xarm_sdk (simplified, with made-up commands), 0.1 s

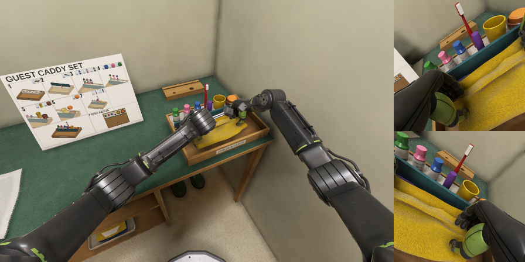R 661 -171 49, 1 12 -99, 91 42 6, 30, tips 15 24 124, 21 69 126, 4 69 125, -13 70 121, -28 72 110. L 578 -1 48, 8 -8 -99, -91 -42 -4, 27, tips 15 -26 125, 21 -68 125, 4 -68 125, -12 -69 122, -28 -71 109. Base. Head 0 48. Camera 103 -1 600, 67 0 -75, 0 -100 0
right.set_servo_cartesian([660.9, -171.4, 48.8, 176.5, -5.7, 115.0])
right.set_gripper_position(264)
right.move_thumb(14.8, 24.4, 124.2)
right.move_index(21.2, 69.4, 125.8)
right.move_middle(4.0, 69.0, 125.4)
right.move_ring(-12.7, 69.9, 121.2)
right.move_little(-27.7, 71.7, 109.5)
left.set_servo_cartesian([578.3, -1.4, 47.9, -177.8, -5.8, -65.4])
left.set_gripper_position(243)
left.move_thumb(14.8, -25.5, 124.5)
left.move_index(21.2, -68.2, 125.4)
left.move_middle(3.6, -67.8, 125.0)
left.move_ring(-12.4, -68.6, 121.5)
left.move_little(-27.6, -71.0, 109.3)
base.move(0.0, 0.0, 0.0)
head.move(0.0, 48.1)

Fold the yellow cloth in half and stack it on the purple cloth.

right.set_servo_cartesian([660.9, -171.6, 48.8, 176.5, -5.7, 115.0])
right.set_gripper_position(176)
right.move_thumb(14.8, 28.3, 124.2)
right.move_index(21.2, 62.5, 124.9)
right.move_middle(4.0, 64.1, 125.4)
right.move_ring(-12.7, 66.0, 121.2)
right.move_little(-27.7, 66.7, 109.5)
left.set_servo_cartesian([578.3, -1.3, 47.8, -177.8, -5.8, -65.4])
left.set_gripper_position(151)
left.move_thumb(14.8, -31.5, 124.5)
left.move_index(21.2, -63.3, 125.4)
left.move_middle(3.6, -63.9, 125.0)
left.move_ring(-12.4, -63.6, 121.6)
left.move_little(-27.6, -66.1, 109.3)
base.move(-0.1, 0.1, 0.0)
